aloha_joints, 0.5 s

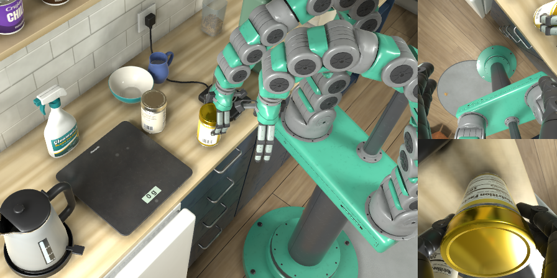R joints 14 -2 1 33 -3 15 -91, 412 -305 992, 17 -4 -98, 19 98 0, 69, tips 0 -44 145, 12 42 146, -12 43 146. L joints -29 5 -6 16 11 35 93, 427 -90 1182, 0 0 -100, -52 -85 0, 126, tips 0 75 145, 12 -74 147, -12 -74 147. Camera 1082 460 2251, -40 -45 -80, -83 56 9
[-0.510, 0.080, -0.096, 0.271, 0.192, 0.603, 1.626, 1.00, 0.000, 0.075, 0.145, 0.012, -0.074, 0.147, -0.012, -0.074, 0.147, 0.247, -0.042, 0.021, 0.577, -0.049, 0.262, -1.591, 0.54, 0.000, -0.044, 0.145, 0.012, 0.042, 0.146, -0.012, 0.043, 0.146]

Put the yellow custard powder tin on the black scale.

[-0.510, 0.080, -0.096, 0.271, 0.192, 0.603, 1.626, 1.00, 0.000, 0.075, 0.145, 0.012, -0.074, 0.147, -0.012, -0.074, 0.147, 0.190, 0.009, 0.003, 0.484, -0.010, 0.334, -1.564, 0.42, 0.000, -0.010, 0.137, 0.012, 0.014, 0.141, -0.012, 0.016, 0.141]
